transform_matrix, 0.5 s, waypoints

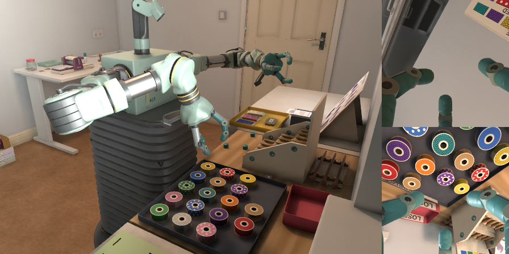R 469 -214 210, 25 32 -91, -24 93 27, 59, tips 0 -38 147, 33 19 147, -33 19 147. L 538 194 365, 72 -69 4, 36 32 -88, 52, tips 0 53 147, 21 -12 147, -21 -12 147. Base. Camera 862 -910 594, -51 77 -39, 83 55 1
right matrix: -0.939 -0.237 0.249 0.469 -0.150 0.934 0.323 -0.214 -0.310 0.266 -0.913 0.210; gripper: 0.059; thumb: 0.000 -0.038 0.147; index: 0.033 0.019 0.147; middle: -0.033 0.019 0.147
left matrix: -0.592 0.355 0.724 0.538 -0.652 0.318 -0.689 0.194 -0.475 -0.879 0.043 0.365; gripper: 0.052; thumb: 0.000 0.053 0.147; index: 0.021 -0.012 0.147; middle: -0.021 -0.012 0.147
base: 0.000 0.000 0.000

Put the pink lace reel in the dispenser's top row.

right matrix: -0.939 -0.237 0.250 0.469 -0.150 0.934 0.323 -0.214 -0.310 0.266 -0.913 0.210
left matrix: -0.557 -0.437 0.706 0.524 -0.766 -0.059 -0.641 0.180 0.322 -0.897 -0.302 0.289; index: 0.022 -0.012 0.147; middle: -0.022 -0.012 0.147
